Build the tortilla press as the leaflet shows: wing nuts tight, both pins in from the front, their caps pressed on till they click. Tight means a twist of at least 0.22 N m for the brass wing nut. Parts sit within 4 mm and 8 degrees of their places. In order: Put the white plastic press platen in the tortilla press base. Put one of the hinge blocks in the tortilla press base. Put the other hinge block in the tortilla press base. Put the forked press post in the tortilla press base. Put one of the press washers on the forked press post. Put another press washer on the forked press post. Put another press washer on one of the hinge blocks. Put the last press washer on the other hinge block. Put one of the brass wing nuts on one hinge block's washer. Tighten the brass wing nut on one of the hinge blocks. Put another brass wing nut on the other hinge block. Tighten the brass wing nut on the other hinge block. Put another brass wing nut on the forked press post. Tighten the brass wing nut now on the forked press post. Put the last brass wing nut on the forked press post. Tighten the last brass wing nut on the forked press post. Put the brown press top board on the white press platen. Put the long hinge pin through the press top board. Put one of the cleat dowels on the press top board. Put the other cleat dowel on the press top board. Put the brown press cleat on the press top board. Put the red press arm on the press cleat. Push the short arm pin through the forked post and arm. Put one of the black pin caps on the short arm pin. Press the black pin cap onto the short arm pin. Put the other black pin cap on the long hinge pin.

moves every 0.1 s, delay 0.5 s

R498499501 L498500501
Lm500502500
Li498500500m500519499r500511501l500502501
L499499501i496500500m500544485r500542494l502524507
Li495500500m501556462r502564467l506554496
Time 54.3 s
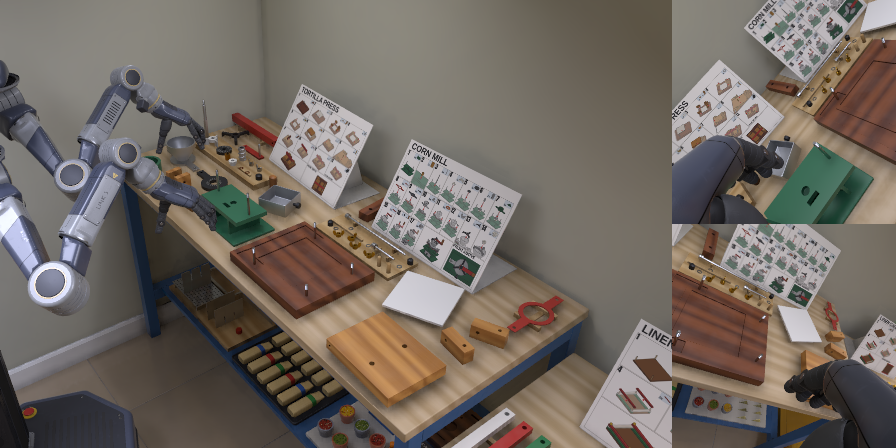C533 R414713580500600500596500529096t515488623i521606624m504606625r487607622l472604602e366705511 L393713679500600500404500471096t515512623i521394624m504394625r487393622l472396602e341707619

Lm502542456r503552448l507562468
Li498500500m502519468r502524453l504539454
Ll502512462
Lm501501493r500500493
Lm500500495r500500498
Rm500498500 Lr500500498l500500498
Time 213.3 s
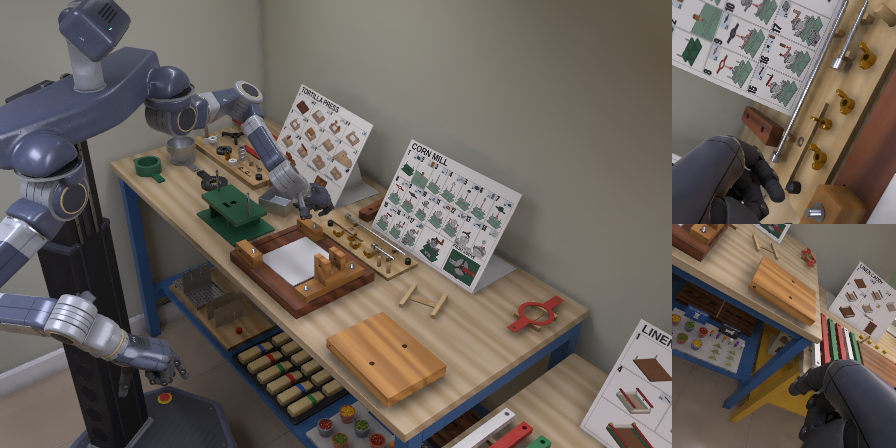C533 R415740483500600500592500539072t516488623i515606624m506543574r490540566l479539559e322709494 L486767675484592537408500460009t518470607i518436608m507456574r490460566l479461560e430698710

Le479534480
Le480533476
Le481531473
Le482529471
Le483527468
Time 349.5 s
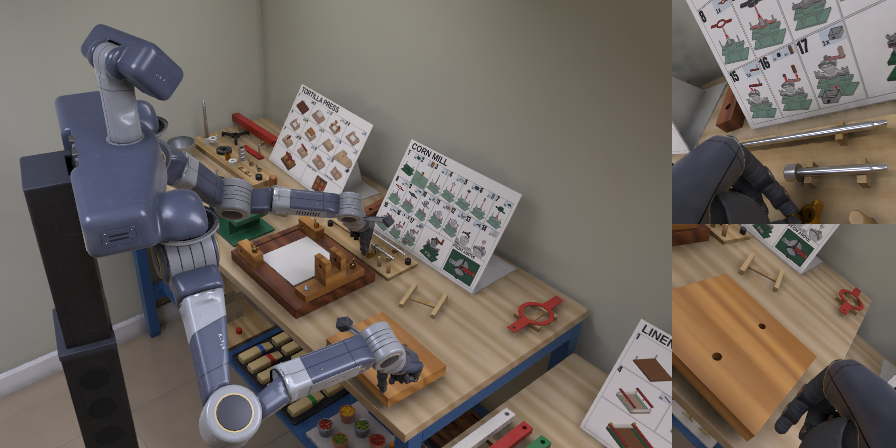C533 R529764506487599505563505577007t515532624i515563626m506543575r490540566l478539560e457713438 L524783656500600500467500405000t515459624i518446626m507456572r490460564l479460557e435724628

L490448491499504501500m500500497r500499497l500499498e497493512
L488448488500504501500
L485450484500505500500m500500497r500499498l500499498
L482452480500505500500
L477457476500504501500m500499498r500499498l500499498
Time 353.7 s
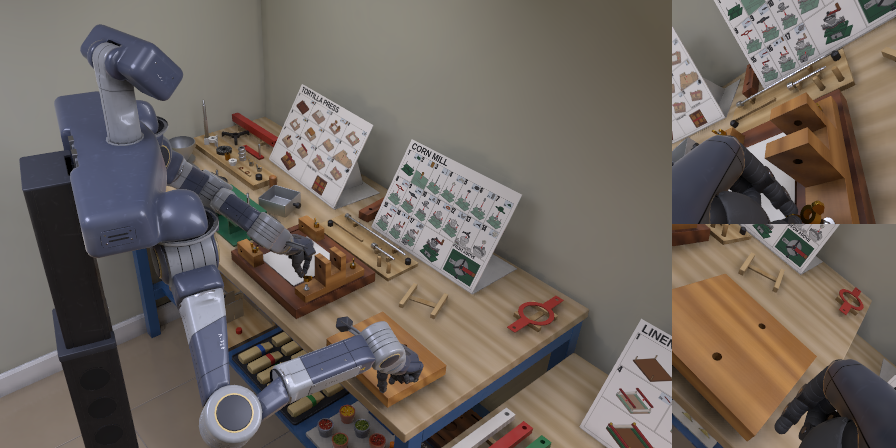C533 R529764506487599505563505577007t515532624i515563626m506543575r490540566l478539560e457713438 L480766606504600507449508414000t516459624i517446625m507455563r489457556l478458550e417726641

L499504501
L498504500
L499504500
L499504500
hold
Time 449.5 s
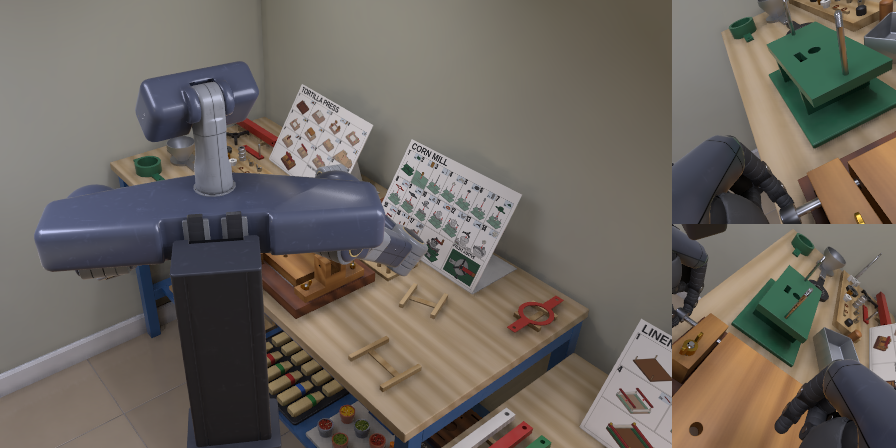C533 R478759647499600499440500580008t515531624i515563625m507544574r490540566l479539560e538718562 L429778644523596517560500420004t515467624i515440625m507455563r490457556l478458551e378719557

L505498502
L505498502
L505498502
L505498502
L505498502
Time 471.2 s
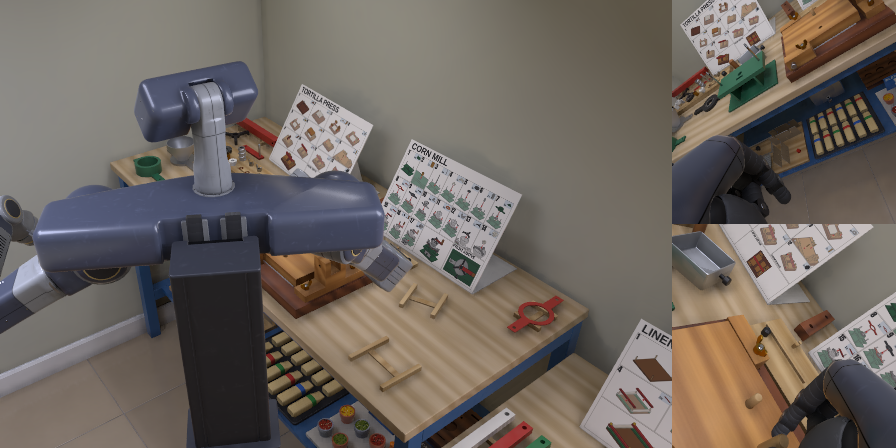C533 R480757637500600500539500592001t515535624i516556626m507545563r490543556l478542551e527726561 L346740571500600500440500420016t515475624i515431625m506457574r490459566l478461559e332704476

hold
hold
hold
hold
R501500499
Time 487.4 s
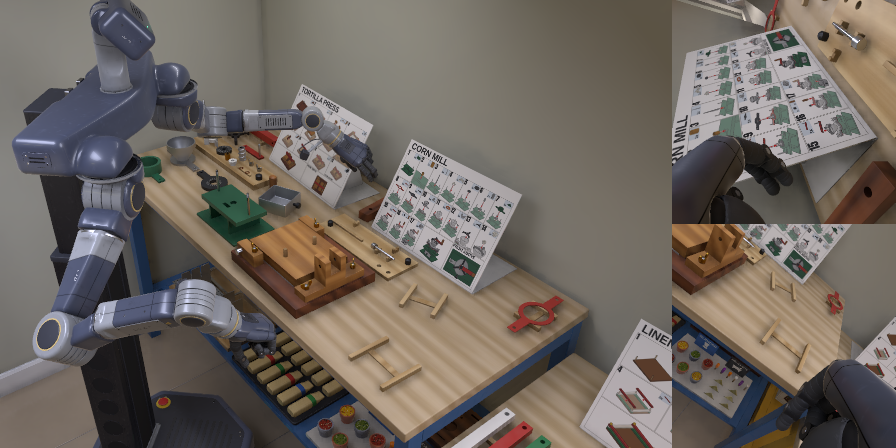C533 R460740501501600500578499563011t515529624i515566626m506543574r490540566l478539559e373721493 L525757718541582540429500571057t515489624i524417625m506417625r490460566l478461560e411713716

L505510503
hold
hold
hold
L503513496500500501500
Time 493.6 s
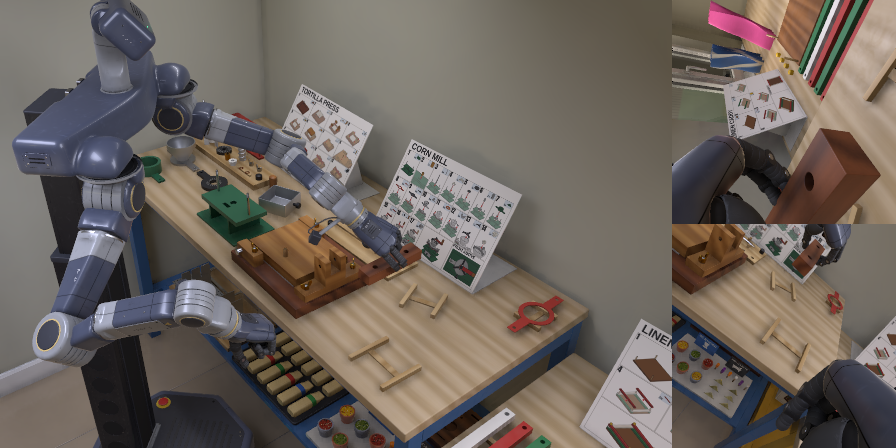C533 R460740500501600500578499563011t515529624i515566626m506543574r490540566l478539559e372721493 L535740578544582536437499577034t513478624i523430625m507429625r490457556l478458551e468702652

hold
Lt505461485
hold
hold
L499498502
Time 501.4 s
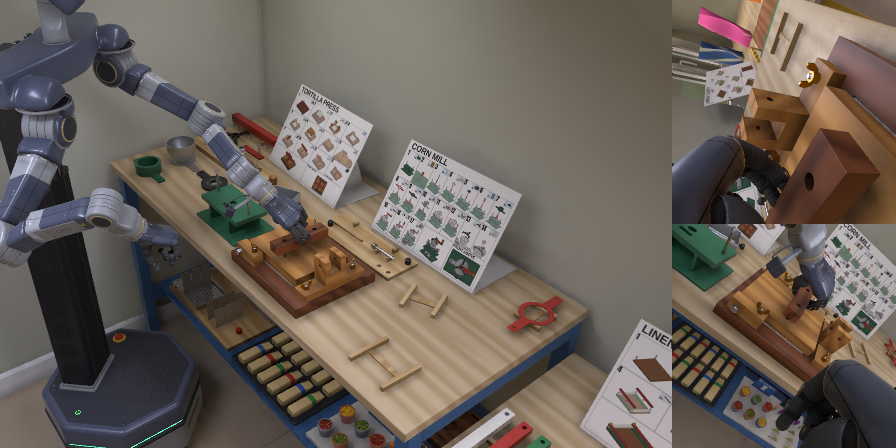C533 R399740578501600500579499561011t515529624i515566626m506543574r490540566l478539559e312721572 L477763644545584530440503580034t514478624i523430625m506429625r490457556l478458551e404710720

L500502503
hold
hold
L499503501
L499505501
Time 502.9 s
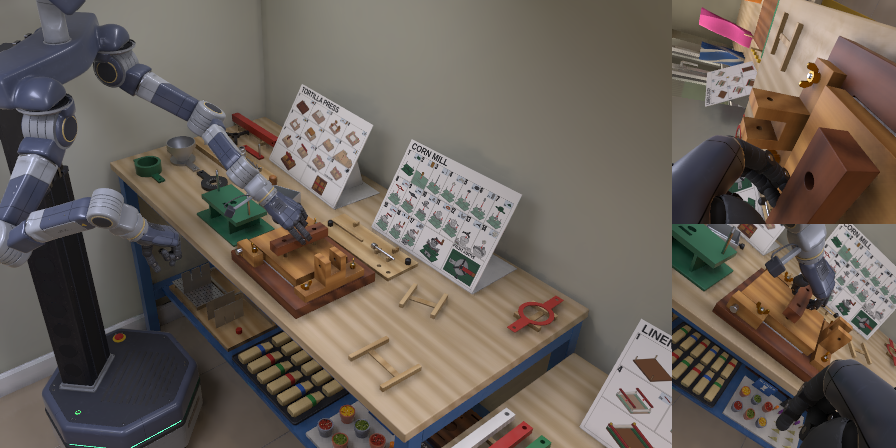C533 R399740578501600500579499561011t515529624i515566626m506543574r490540566l478539559e312721572 L477763644545584530440503580034t514478624i523430625m506430625r490457556l478458551e404710720

L501501502500499500500
L501501502
L501501501
L500501500
L498501499
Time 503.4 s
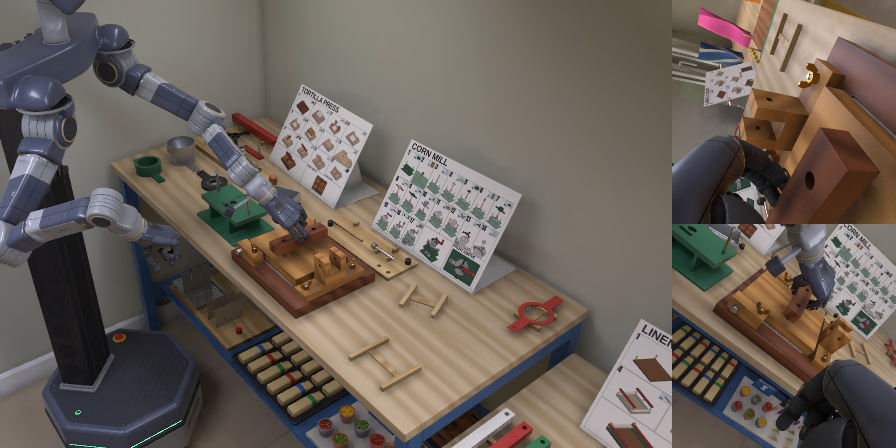C533 R399740578501600500579499561011t515529624i515566626m506543574r490540566l478539559e312721572 L477763644544584530440503580034t514478624i523430625m506430625r490457556l478458551e404710720

L496501500
L495502501
L496502502
L496502503
L497502504
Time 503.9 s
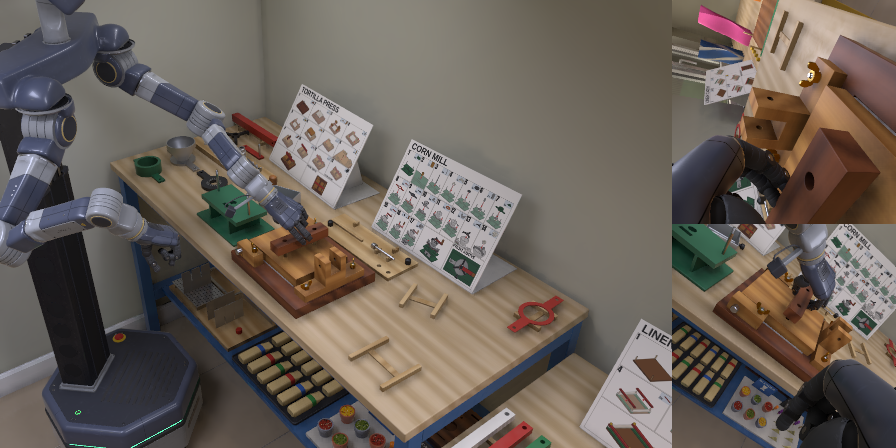C533 R399740578501600500579499561011t515529624i515566626m506543574r490540566l478539559e312721572 L477763644544584531440503580034t514478624i523430625m506430625r490457556l478458551e404710719

L499502504
L501502504t507460484i498521493
L501502503
L500502500
L499504500
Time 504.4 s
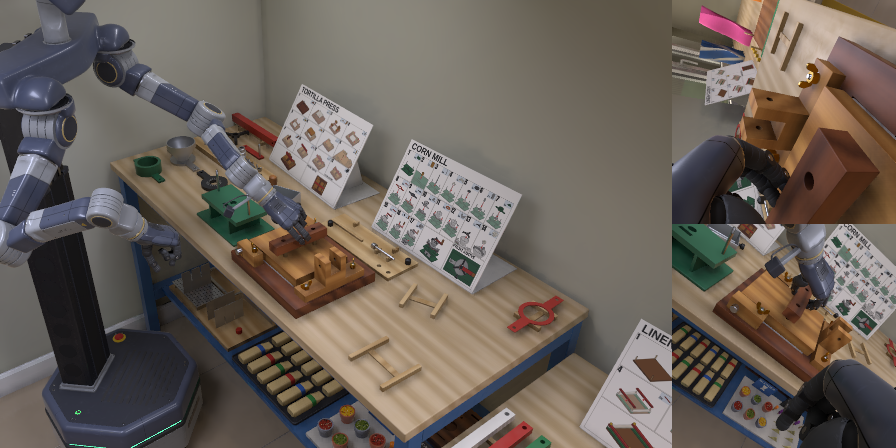C533 R399740578501600500579499561011t515529624i515566626m506543574r490540566l478539559e312721572 L476763644545584530440503580034t514478624i523430625m505430625r490457556l478458551e404711720

L498506501
L499499501500500500500
hold
hold
hold
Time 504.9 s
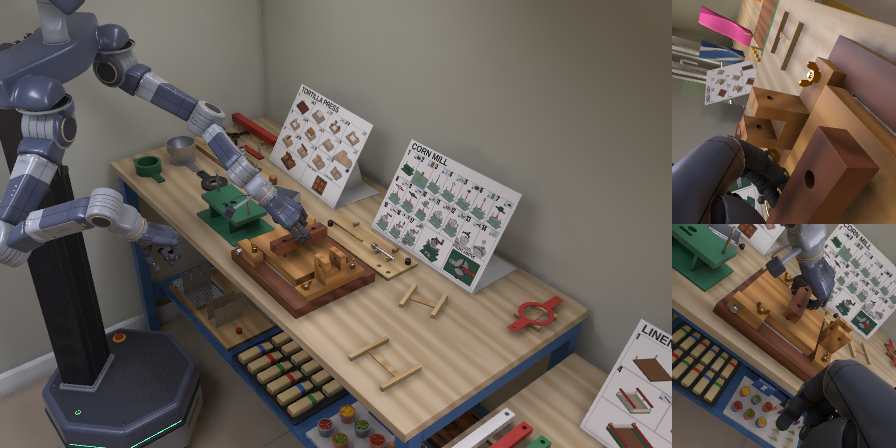C533 R399740578501600500579499561011t515529624i515566626m506543574r490540566l478539559e312721572 L477763644545584530440503580034t515479624i523430625m505430625r490457556l478458551e404711720

L498498501500500500500t502459484m500518493
hold
L498498501
L499496501
L499492502500500501500
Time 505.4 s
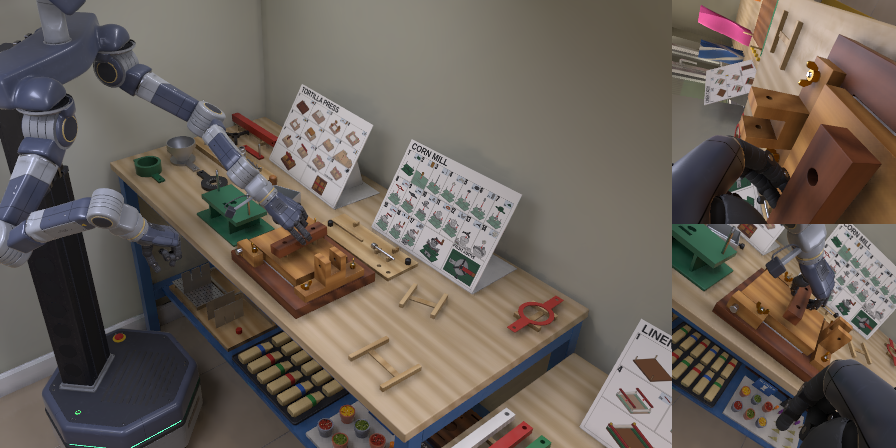C533 R399740578500600500579499561011t515529624i515566626m506543574r490540566l478539559e312721572 L477763644545584531440503580034t517479624i523430625m505431625r490457556l478458551e404711720

L499492502
L499495501
hold
hold
Lt501460484
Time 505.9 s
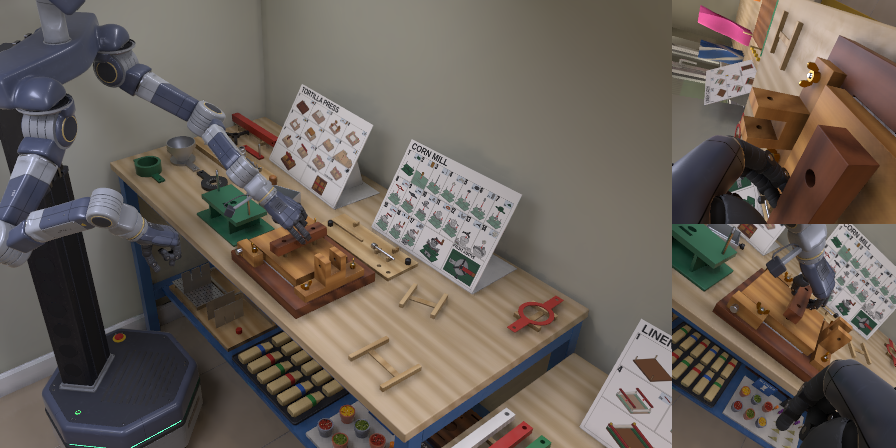C533 R399740578501600500579499561011t515529624i515566626m506543574r490540566l478539559e312721572 L477762644544584531440502580034t517479624i523430625m506430625r490457556l478458551e404711720

L499500500501501500500
L500502500501503501500
L500503500501503501500
L500502501
L499502501
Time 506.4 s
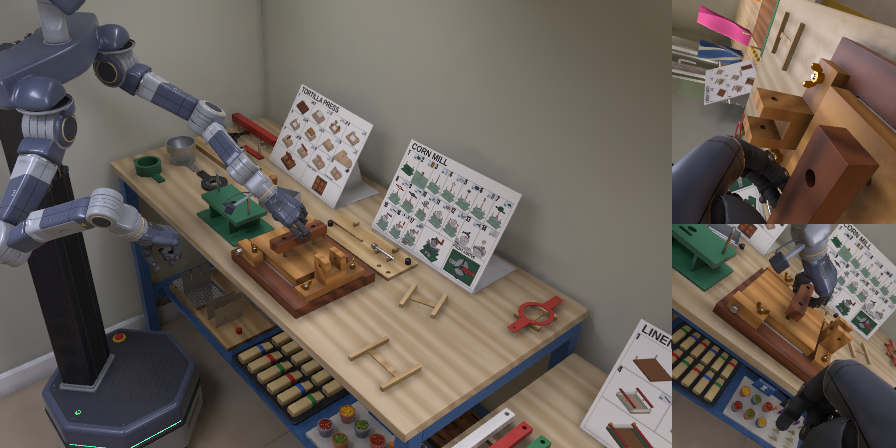C533 R399740578501600500579499561011t515529624i515566626m506543574r490540566l478539559e312721572 L477761644544585531440502580034t516479624i523430625m506430625r490457556l478458551e405710720

L500502502
L499502501
L498503501
L498504501
L499504502
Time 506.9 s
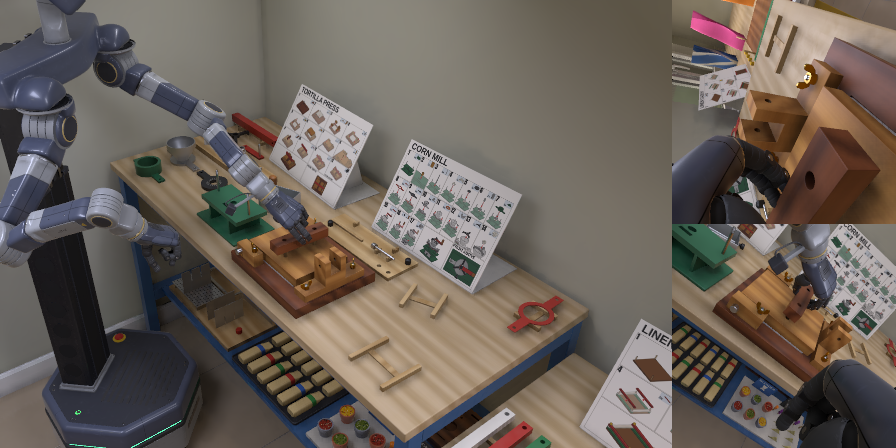C533 R399740578501600500579499561011t515529624i515566626m506543574r490540566l478539559e312721572 L477763644544584531442500582034t515479624i523430625m506430625r490457556l478458551e405710719

L499503501
L499503501
L499503501
L499504501
L498504501
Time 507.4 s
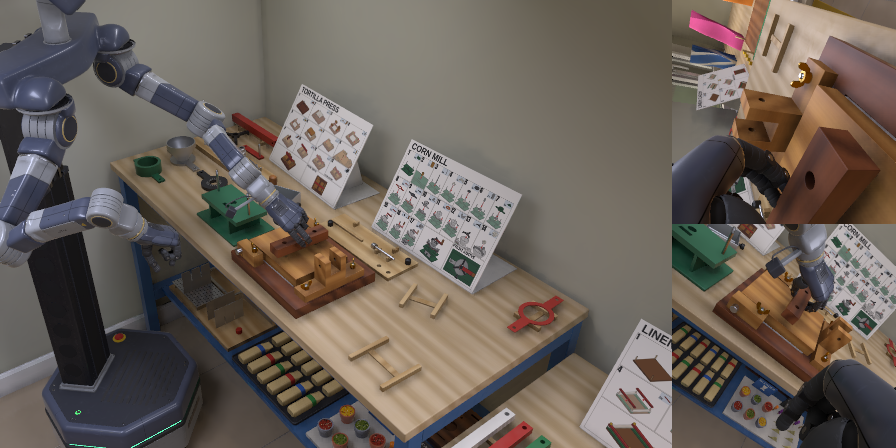C533 R399740578501600500579499561011t515529624i515566626m506543574r490540566l478539559e312721572 L477765644544584531442500582034t515479624i523430625m506430625r490457556l478458551e404711719

L498503501
L499503501
L499504501
hold
L499499501
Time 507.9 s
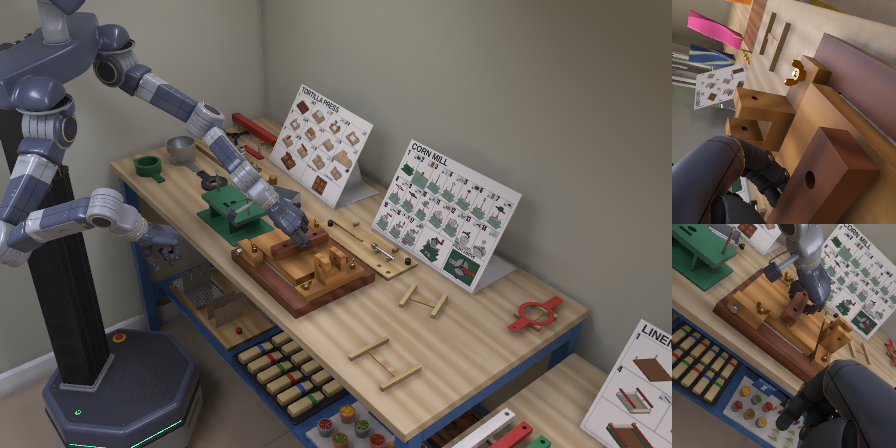C533 R399740578501600500579499561011t515529624i515566626m506543574r490540566l478539559e312721572 L477767644544584531442500582034t515479624i523430625m506430625r490457556l478458551e403711718

L499499501
hold
hold
hold
hold
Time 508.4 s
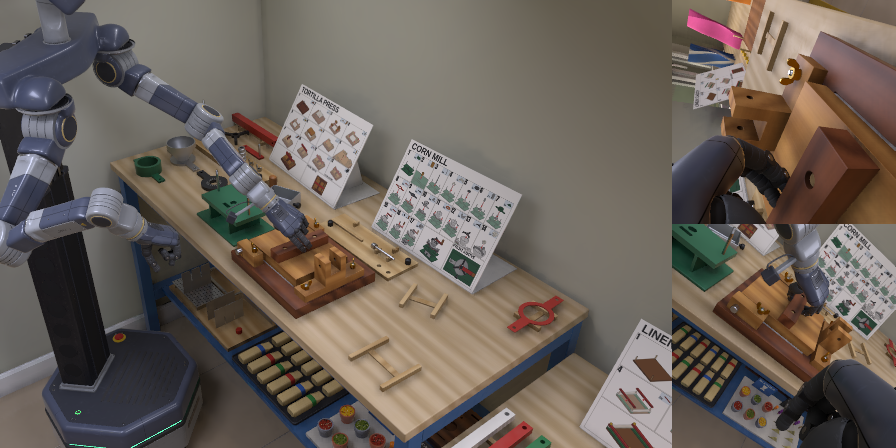C533 R399740578501600500579499561011t515529624i515566626m506543574r490540566l478539559e312721572 L477769644544584531442500581034t515479624i523430625m506430625r490457556l478458551e403712717

Lt502464488i499519495m500517494
Lt501482496i500509498m500508498
Lt500501500i500499500m500499500
Lt500502500i499498500m500498500
Lt500502500i499497500m500497500
Lt500503500i499496500m500496500
Lt500508500i500491500m500491500r500501502l500501501
Lt500509500i501491500m500491500r500500504l501502505
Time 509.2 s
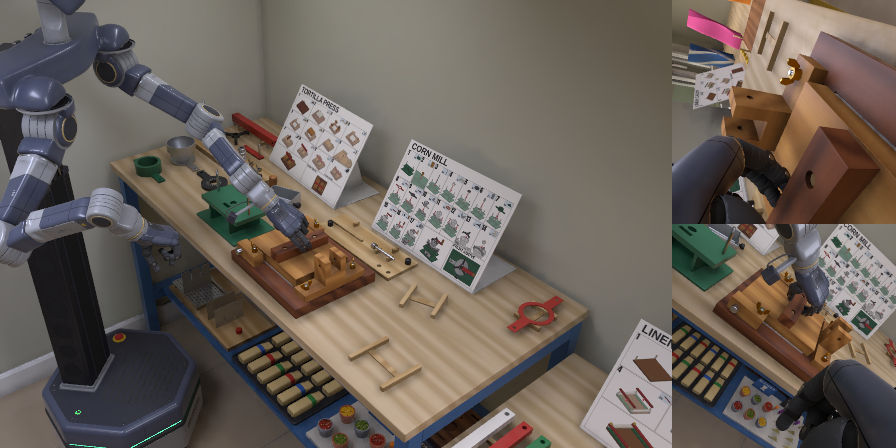C533 R399740578501600500579499561011t515529624i515566626m506543574r490540566l478539559e312721572 L477768644544584531442500581035t515480624i524430626m506430625r490457556l478458551e403712718

Lt500505500r500501504l500501503
Lr500503504l501502505
Lt500499500r500502504l501501504
L499490502r500502504
L499479502r500500502
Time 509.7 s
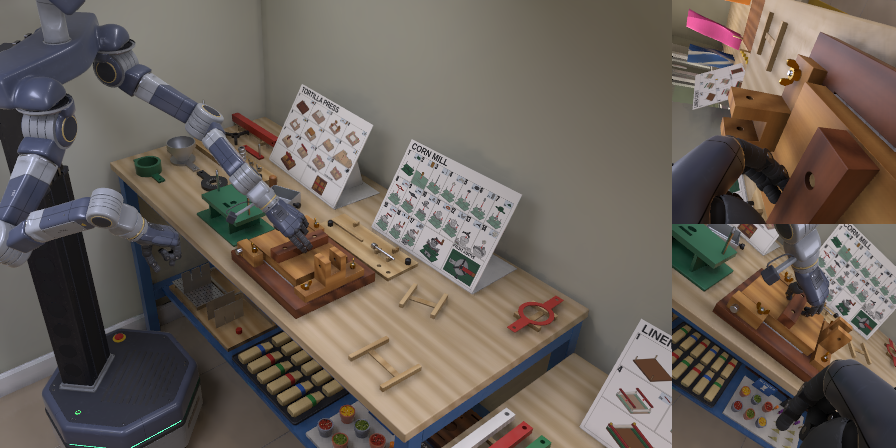C533 R399740578501600500579499561011t515529624i515566626m506543574r490540566l478539559e312721572 L477769644544584531442500582049t515486625i523422626m506422625r490458557l478459552e403712718

L499473501r500500502l500500502
L499475501
L499483501r500500502l500500501
L499493501
hold
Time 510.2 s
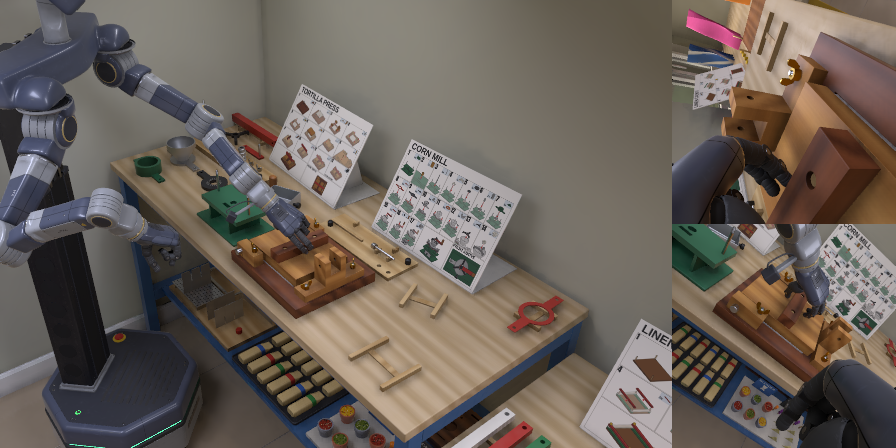C533 R399740578501600500579499561011t515529624i515566626m506543574r490540566l478539559e312721572 L477766644544584531442500582056t515489625i524418626m506418625r490460564l479461558e404711719

hold
L495499515499497501500t500498500i500501500m500502500
L492499530499494502500t500496500i500502500
L490499543498491502500t501484498i500508499m500508498r500499498l500500498e497511534
L488499550497489502500t500496500i500502500m500502500r500499500l501500500
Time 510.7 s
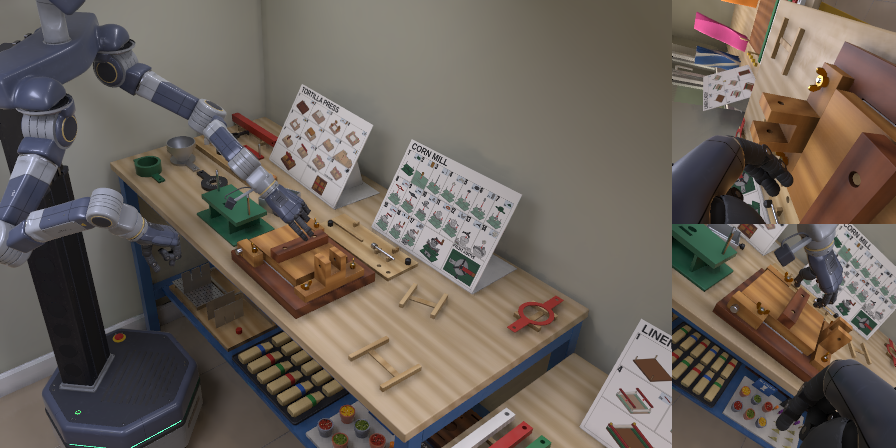C533 R399740578501600500579499561011t515529624i515566626m506543574r490540566l478539559e312721572 L477757644544585531442500582056t515489625i524418626m506418625r490460566l479461560e405709720

L487500553497489503500t501486498i500508499m500508499r500499498l500500498
L487500553498489503500t499506501i500499500m500498501r500500501l500500501
L488499553498489503500i500499500e485512534
L488500552498489503500e483511533
L487500553497488503500t500504500e479512531
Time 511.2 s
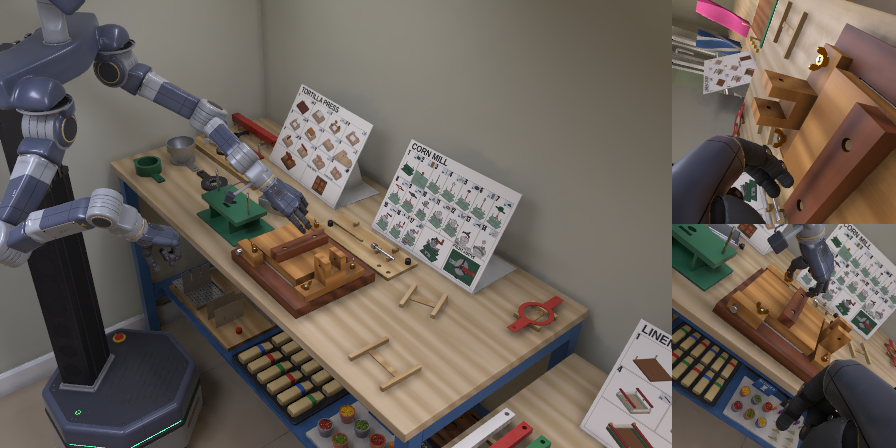C533 R399740578501600500579499561011t515529624i515566626m506543574r490540566l478539559e312721572 L474757657539586533434501575043t516480624i524423625m506423625r490460565l478461559e403714734

L487500554497488503500i500499500e476513529
L487500554497489503500e474512527
L487501553497489503500e473511525
L488501552497489502500e472511522
L488501552497489502500e470510520
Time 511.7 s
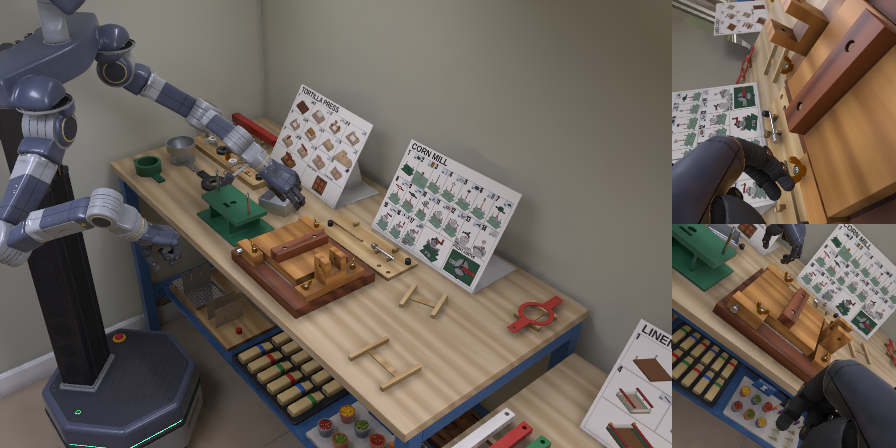C533 R399740578501600500579499561011t515529624i515566626m506543574r490540566l478539559e312721572 L467757686527590535420501560047t515484625i524422625m506422625r490460566l478461560e393722754

L487500553497488502500e470509517
L487500553497488502500e469508515
L487501553497489501500e469507513
L487502553497489501500
L487502552497489501500
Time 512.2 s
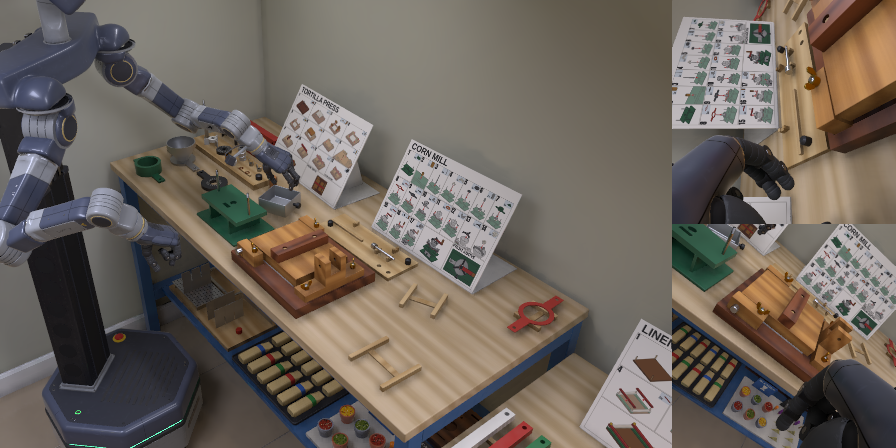C533 R399740578501600500579499561011t515529624i515566626m506543574r490540566l478539559e312721572 L460758714516593533409501542048t515485624i524422625m506422625r490460566l478461560e377729767

L488501552496489501500
L488501552496489501500e476502507
L487502553496489501500e478500507
L487502553497489501500e480500505
L487502553497489500500e482500504
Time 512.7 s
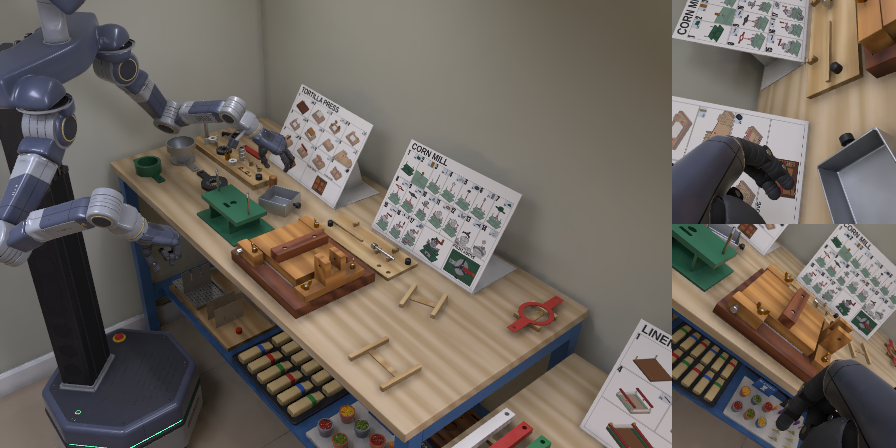C533 R399740579501600500579499561011t515529624i515566626m506543574r490540566l478539559e312721572 L453759743507595529402501522048t515485624i524422625m506422625r490460566l478461560e359733774

L487503552497489500500e484499504
L487503552496489500500e487498504
L487504552496489500500e489497505
L486504553496489499500e491496506
L486504553497489499500e492495507
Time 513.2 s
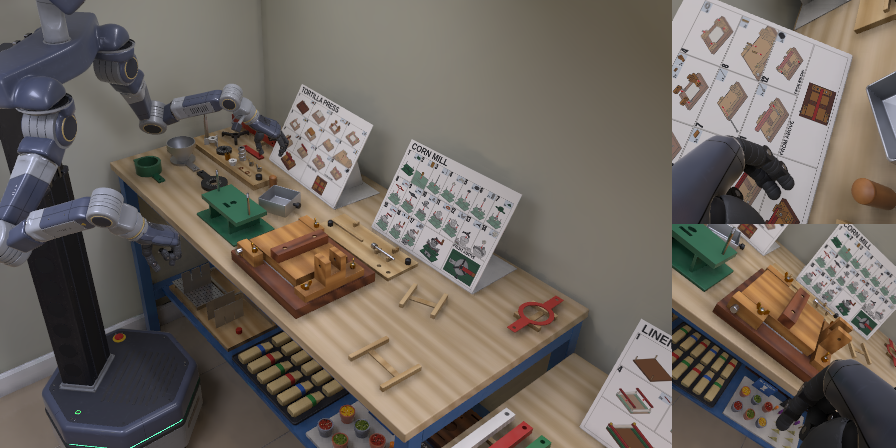C533 R399740579501600500579499561011t515529624i515566626m506543574r490540566l478539559e312721572 L446760771500597523400500501048t515485624i524422625m506422625r490460566l478461560e347734776

L486504552497489499500e495494508
L487504552497488499500e497493508
L487505552497489499500e499492509
L487506551496489498500e500491510
L486506552497489498500e502490511
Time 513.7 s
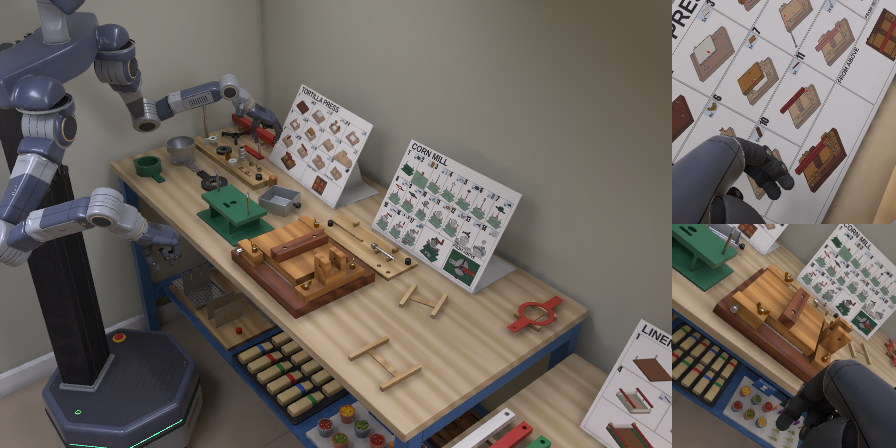C533 R399740579501600500579499561011t515529624i515566626m506543574r490540566l478539559e312721572 L440762800497599515402500480048t515485624i524422625m506422625r490460566l478461560e341732779

L486506552497489498500e504488512
L486507551497489498500
L486507550497489498500
L487507548498489498500
L489506540498491498500
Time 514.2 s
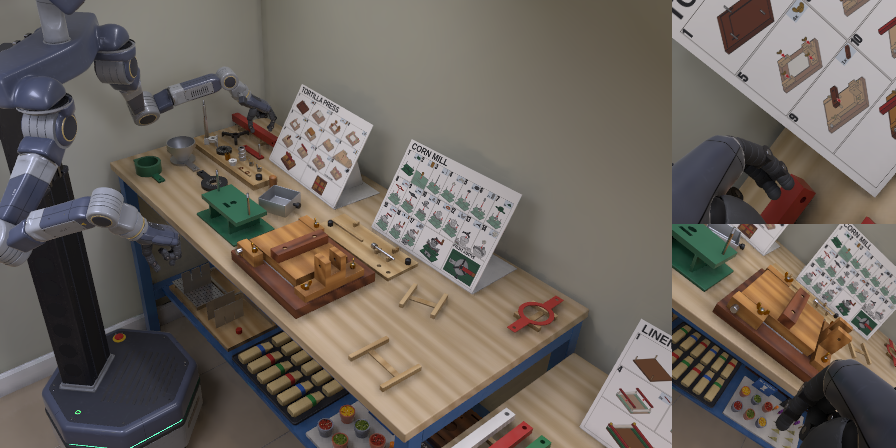C533 R399740579501600500579499561011t515529624i515566626m506543574r490540566l478539559e312721572 L433765828497600507408500460048t515485624i524422625m506422625r490460566l478461560e340728785

L492505528499494498500
L496502515500497499500
hold
hold
hold
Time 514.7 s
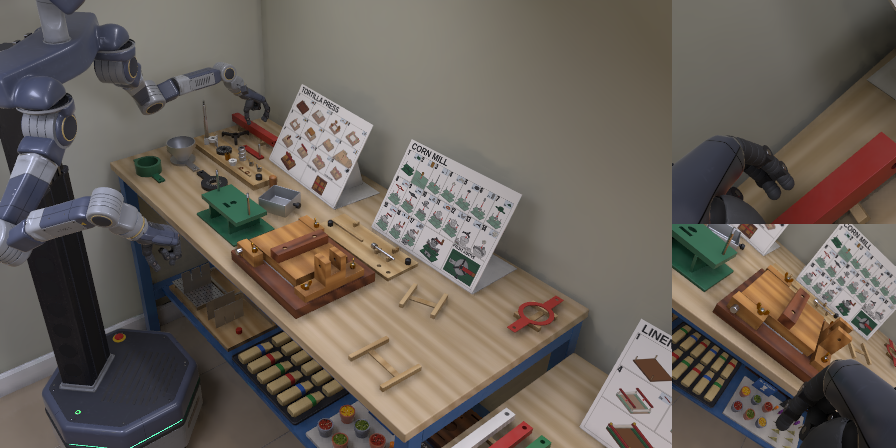C533 R399740579501600500579499561011t515529624i515566626m506543574r490540566l478539559e312721572 L426770855499600501418500442048t515485624i524422625m506422625r490460566l478461560e346720791

hold
hold
hold
L499499499
hold
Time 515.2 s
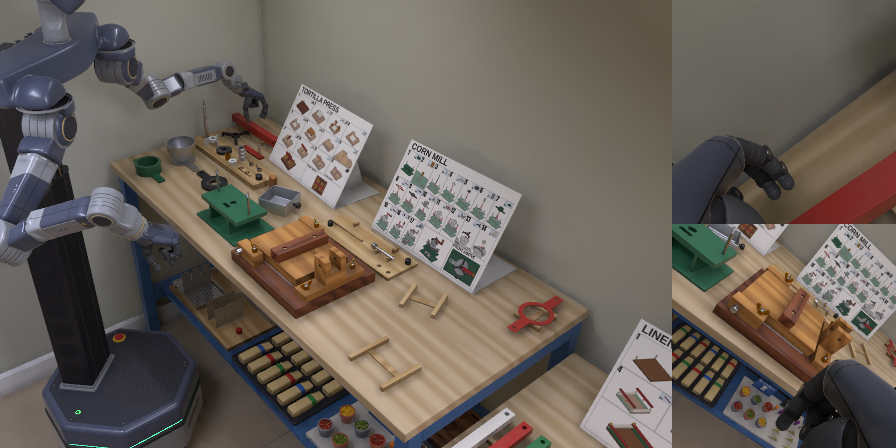C533 R399740579501600500579499561011t515529624i515566626m506543574r490540566l478539559e312721572 L425771861500600500421500439048t515485624i524422625m506422625r490460566l478461560e348718792

hold
L497513499500499500500
L497525500
L498528500
L499522500
L498513499
hold
L499499499
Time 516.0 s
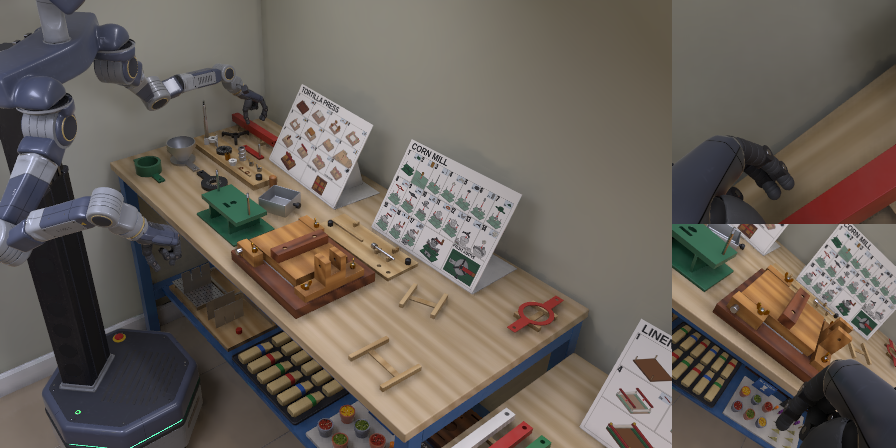C533 R399740579501600500579499561011t515529624i515566626m506543574r490540566l478539559e312721572 L424776861500600500421500438048t515485624i524422625m506422625r490460566l478461560e348720791

hold
Lt500495500i500504500m500504500
Li500505500m500505500
Lt500495500m500505500
Lt500495500i500505500m500505500
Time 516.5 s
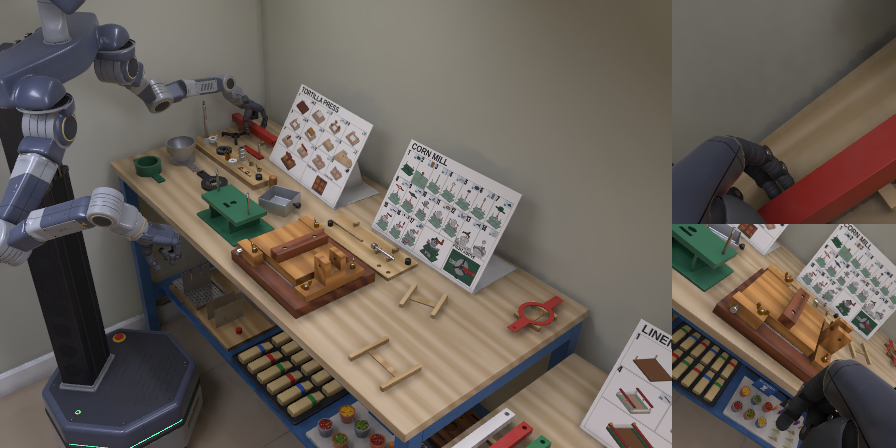C533 R399740579501600500579499561011t515529624i515566626m506543574r490540566l478539559e312721572 L424783861500600500421500438048t515485624i524422625m506422625r490460566l478461560e350721790

Lt500496500i500505500m500505500
Lt500496500m500505500
Lt500496500i500505500m500505500
Lt500496500i500505500m500501500
Lt500495500i500505500
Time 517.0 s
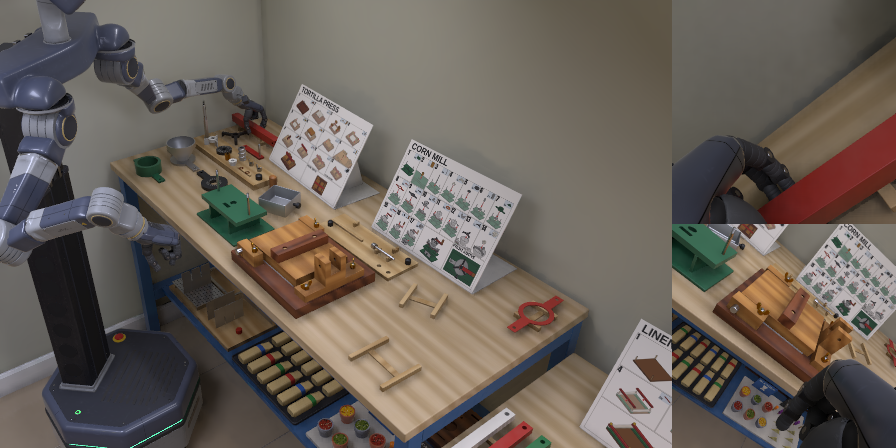C533 R399740579501600500579499561011t515529624i515566626m506543574r490540566l478539559e312721572 L424783861500600500421500438037t515479624i524427625m506427625r490460566l478461560e350721790

Lt500499500i500501500m500502500
Lt501484496i499507498m500509497r500500499l501500499
Lt503470489i498515495m500516494r500500497l501500497
L499497499t504461482i497521492m499520491
L499486499r500500497e494497504
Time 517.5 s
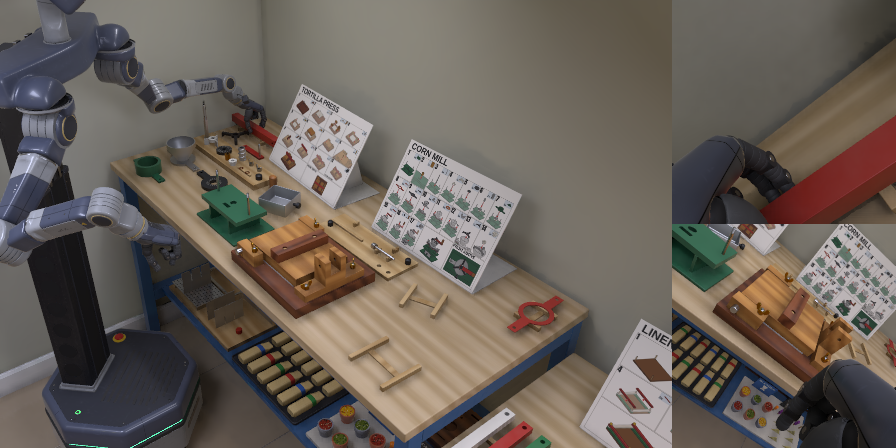C533 R399740579501600500579499561011t515529624i515566626m506543574r490540566l478539559e312721572 L424783861500600500421500438028t515474625i524432626m506432626r490460566l478461560e350721790

L500473497t505462483i497521493m499521491r500500497l501500498e489496505
L500463490l501499498e486499502
L500460481r500500497l500500498e486501500
L501462475t505462482r500500497l500500498
L502465470
L503469466r500499497l500499498
L503473463
